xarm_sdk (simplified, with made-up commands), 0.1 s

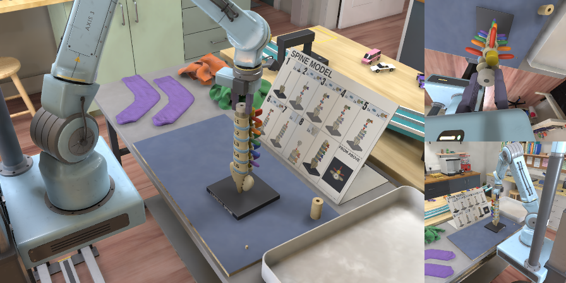R 473 -99 309, 0 0 -100, 46 -89 0, 27. Base. Camera -48 -874 871, 39 72 -58, 87 -49 -2
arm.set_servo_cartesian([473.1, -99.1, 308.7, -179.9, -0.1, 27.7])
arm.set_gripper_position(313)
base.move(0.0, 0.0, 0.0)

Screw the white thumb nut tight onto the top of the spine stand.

arm.set_servo_cartesian([469.5, -98.8, 303.7, -179.9, -0.1, 14.2])
arm.set_gripper_position(0)
base.move(0.0, 0.1, 0.0)
